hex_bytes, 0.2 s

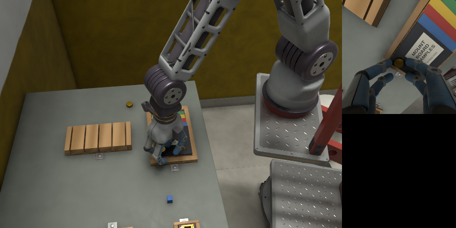R -15 758 538, -1 100 -1, 74 1 67, 28, tips 18 -22 146, 18 22 147, -18 21 146, -18 -21 146. Base. Camera 1660, 0 74 67, 100 0 0

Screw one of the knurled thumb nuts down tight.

7FA81B7D57FF7FD672C61800800800800800800800800800800800800800800800
